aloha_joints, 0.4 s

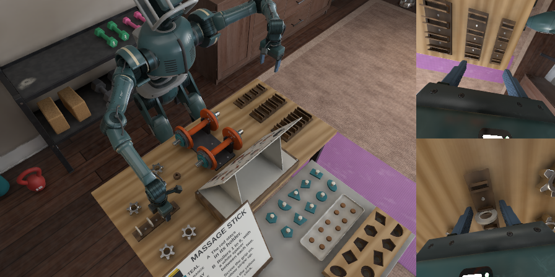R joints 91 48 -121 51 -70 69 89, 546 -478 26, -2 -1 -100, 100 -1 -2, 58. L joints 119 70 -104 113 105 -99 -48, 391 328 250, 0 0 -100, -100 0 0, 80. Torso joints 354. Base. Camera 1083 -670 1216, -46 39 -79, 67 74 -3
[2.080, 1.222, -1.807, 1.964, 1.826, -1.731, -0.832, 0.72, 1.584, 0.840, -2.104, 0.882, -1.221, 1.196, 1.550, 0.53, 0.354, 0.000, 0.000, 0.000]

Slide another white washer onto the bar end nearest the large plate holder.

[2.080, 1.221, -1.807, 1.964, 1.826, -1.731, -0.832, 0.72, 1.584, 0.840, -2.103, 0.879, -1.221, 1.198, 1.548, 0.31, 0.354, 0.000, 0.000, 0.000]
